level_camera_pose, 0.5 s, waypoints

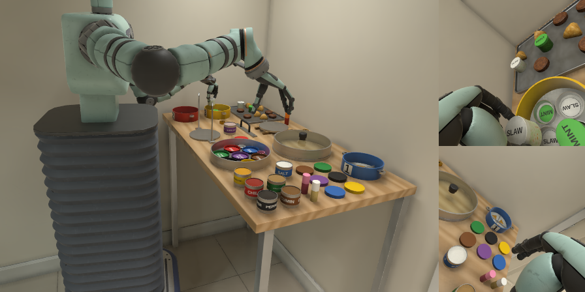R 151 256 887, 0 100 0, 98 0 19, 81, tips 13 -10 103, 18 89 104, 3 90 105. L -27 420 1625, -7 100 4, -54 0 -84, 21, tips 13 -16 104, 13 -62 105, 6 -37 56. Base. Camera 503, 1 38 92, 100 -3 0
R538564472500600500598500519081t500500500i500500500m500500500 L493605656493600504446500416021t500500500i500500500m500500500 B500500500

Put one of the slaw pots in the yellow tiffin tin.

L493616656493600504445499416006t500494499i501506499m500500501
